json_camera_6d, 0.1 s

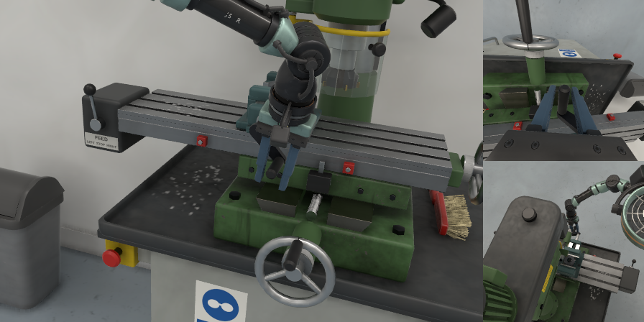R 51 29 799, -14 73 66, -93 -34 17, 32. Camera 539, 7 -91 -40
{"arm": {"position": [0.051, 0.029, 0.799], "rotation": [-0.351, 0.589, -0.728, -0.925, -0.336, 0.174], "gripper": 0.032}}

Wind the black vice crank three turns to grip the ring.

{"arm": {"position": [0.052, 0.029, 0.798], "rotation": [-0.350, 0.590, -0.727, -0.926, -0.336, 0.174], "gripper": 0.038}}
